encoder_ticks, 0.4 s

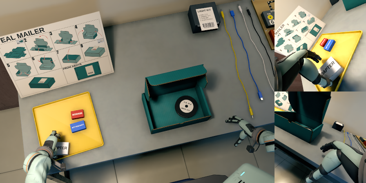R joints -2 70 -34 132 33 -44 87, 322 -228 841, 0 43 -90, 100 0 -1, 81, tips 13 -11 103, 18 89 104, 3 90 105. L joints 0 72 -10 96 88 -47 4, 424 472 854, 0 0 -100, -97 25 0, 66, tips 12 0 104, 18 -78 106, 4 -78 105. Torso joints 284. Base. Camera 106 216 2143, 34 -8 -94, -23 -97 0
2024,2845,1659,3555,2418,1543,3043,81,13,-11,103,18,89,104,3,90,105,2046,2871,1932,3142,3049,1511,2094,66,12,0,104,18,-78,106,4,-78,105,284,0,0,2048

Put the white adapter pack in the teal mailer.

2024,2845,1659,3555,2418,1543,3043,81,13,-11,103,18,90,105,3,90,105,2056,2833,1910,3109,3024,1530,2064,66,13,0,104,18,-78,105,4,-79,105,284,0,0,2048
